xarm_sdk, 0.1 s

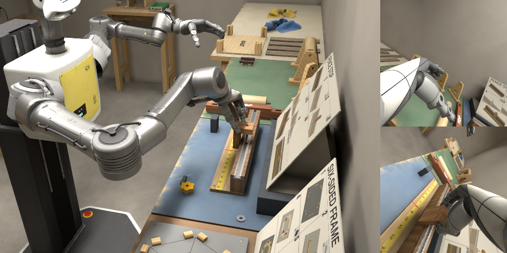R 659 15 128, 43 0 -90, -1 100 0, 45, tips 13 19 134, 26 80 136, 7 80 136, -11 46 60. L 461 479 264, 72 -59 -38, -68 -70 -22, 104, tips 9 10 133, 25 -112 135, 6 -113 135, -11 -113 131. Base. Camera 808 -1088 750, -24 84 -49, 97 26 -2
right.set_servo_cartesian([658.9, 15.3, 128.0, 179.9, 25.3, -179.6])
right.set_gripper_position(365)
right.move_thumb(13.4, 19.1, 134.2)
right.move_index(25.6, 79.8, 135.5)
right.move_middle(6.8, 79.8, 135.7)
right.move_ring(-10.8, 46.2, 60.1)
left.set_servo_cartesian([460.8, 479.2, 264.4, -150.2, -64.1, -71.8])
left.set_gripper_position(850)
left.move_thumb(8.8, 9.9, 133.1)
left.move_index(24.9, -112.5, 134.8)
left.move_middle(6.5, -112.5, 135.3)
left.move_ring(-11.3, -113.2, 131.3)
base.move(0.0, 0.0, 0.0)

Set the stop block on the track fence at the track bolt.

right.set_servo_cartesian([660.0, 16.3, 126.0, 179.9, 25.3, -179.6])
right.set_gripper_position(244)
right.move_thumb(13.4, 42.1, 129.2)
right.move_index(24.4, 68.3, 133.5)
right.move_middle(5.9, 68.3, 132.4)
right.move_ring(-10.7, 45.8, 60.2)
left.set_servo_cartesian([460.8, 479.2, 264.5, -150.1, -64.0, -71.9])
